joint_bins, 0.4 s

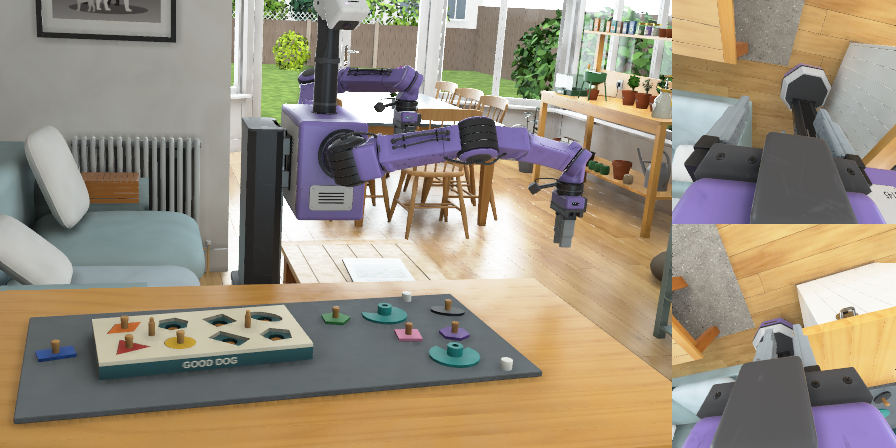R joints 110 26 54 62 -34 -91 57, 640 -231 96, 0 0 -100, -7 -100 0, 26. L joints 168 72 35 131 -23 -116 89, 353 280 227, 0 0 -100, 0 -100 0, 94. Torso joints 804. Base. Camera -348 -2081 658, 20 94 -26, 98 -20 5

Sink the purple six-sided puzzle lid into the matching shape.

125 126 129 122 129 127 125 72 124 124 130 125 126 132 125 255 128 137 128 125
